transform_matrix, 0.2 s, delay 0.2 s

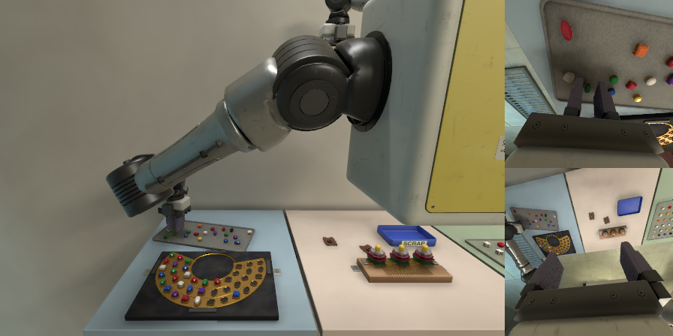R 525 46 569, 0 0 -100, 0 -100 0, 94. L 485 560 35, 0 0 -100, -31 -95 0, 21. Camera -340 317 456, 97 -2 -25, -2 -100 1
right matrix: 1.000 0.000 0.000 0.525 0.000 -1.000 0.000 0.046 0.000 0.000 -1.000 0.569; gripper: 0.094
left matrix: 0.952 -0.307 0.000 0.485 -0.307 -0.952 -0.001 0.560 0.000 0.001 -1.000 0.035; gripper: 0.021

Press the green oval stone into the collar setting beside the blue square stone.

left matrix: 0.947 -0.322 -0.001 0.485 -0.322 -0.947 -0.001 0.560 0.000 0.001 -1.000 0.022
